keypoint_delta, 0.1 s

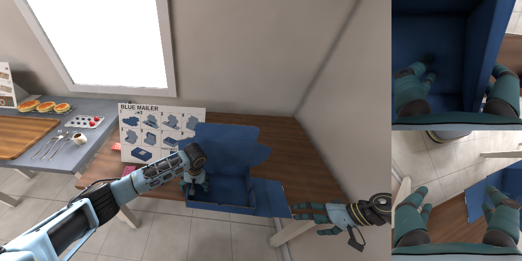R 414 606 180, -48 86 16, -82 -51 27, 100, tips 19 -58 131, 19 58 131, -19 58 131, -19 -58 131. L -6 624 319, -1 100 0, -99 -1 12, 83, tips 19 50 131, 19 -49 131, -19 -49 131, -19 50 131. Base. Head 4 42. Camera 1421, 0 67 74, 100 0 0

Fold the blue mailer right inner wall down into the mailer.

R525555486492501503494488513t500500500i500500500m500500500r500500500 L504509499485496502494505502t500500500i500499501m500501500r500500500
